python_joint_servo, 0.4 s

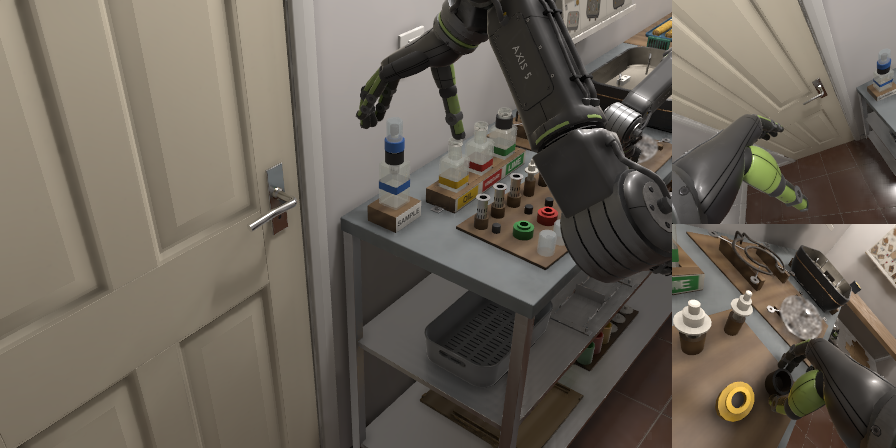R joints 94 67 -120 133 -122 104 -24, 318 -360 32, -1 0 -100, 6 -100 0, 42, tips 15 19 125, 24 76 125, 6 76 125, -10 40 66, -21 39 59. L joints 131 60 -86 91 92 -97 31, 462 338 442, 0 0 -100, -100 0 0, 96, tips 15 12 123, 21 -106 124, 4 -106 125, -13 -107 122, -28 -104 102. Torso joints 458. Base. Camera 104 1101 831, 45 -71 -54, -85 -52 -4
right.servo_j([1.635, 1.167, -2.099, 2.319, -2.137, 1.808, -0.415])
right.gripper.move(0.042)
right.move_thumb(0.015, 0.019, 0.125)
right.move_index(0.024, 0.076, 0.125)
right.move_middle(0.006, 0.076, 0.125)
right.move_ring(-0.010, 0.040, 0.066)
right.move_little(-0.021, 0.039, 0.059)
left.servo_j([2.283, 1.051, -1.501, 1.584, 1.608, -1.699, 0.540])
left.gripper.move(0.096)
left.move_thumb(0.015, 0.012, 0.123)
left.move_index(0.021, -0.106, 0.124)
left.move_middle(0.004, -0.106, 0.125)
left.move_ring(-0.013, -0.107, 0.122)
left.move_little(-0.028, -0.104, 0.102)
torso.move(0.458)
base.move(0.000, 0.000, 0.000)

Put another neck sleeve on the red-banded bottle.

right.servo_j([1.634, 1.167, -2.099, 2.318, -2.138, 1.807, -0.415])
right.gripper.move(0.020)
right.move_thumb(0.015, 0.024, 0.125)
right.move_index(0.024, 0.069, 0.125)
right.move_middle(0.006, 0.069, 0.125)
right.move_ring(-0.010, 0.040, 0.067)
right.move_little(-0.021, 0.039, 0.060)
